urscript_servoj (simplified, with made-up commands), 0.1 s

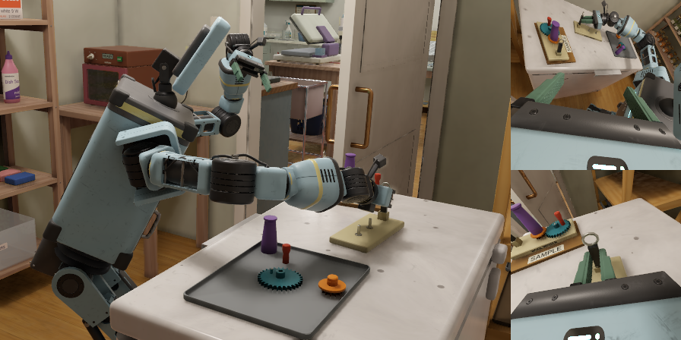R joints -49 121 68 82 -28 27 -60, 684 -302 79, 65 65 -40, 71 -70 1, 15. L joints 105 37 -11 110 -68 103 26, 400 188 320, 18 -82 -54, -85 -40 33, 110. Torso joints 406. Base. Camera 116 -1693 563, 15 95 -27, 99 -15 4
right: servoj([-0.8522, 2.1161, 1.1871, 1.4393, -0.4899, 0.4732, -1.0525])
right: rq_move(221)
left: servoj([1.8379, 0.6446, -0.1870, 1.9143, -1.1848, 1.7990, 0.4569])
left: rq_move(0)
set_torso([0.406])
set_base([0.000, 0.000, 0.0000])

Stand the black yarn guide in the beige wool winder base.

right: servoj([-0.8403, 2.1253, 1.1678, 1.4343, -0.5003, 0.4811, -1.0367])
right: rq_move(255)
left: servoj([1.8410, 0.6431, -0.1889, 1.9112, -1.1859, 1.7996, 0.4562])
set_base([0.000, 0.000, 0.0002])
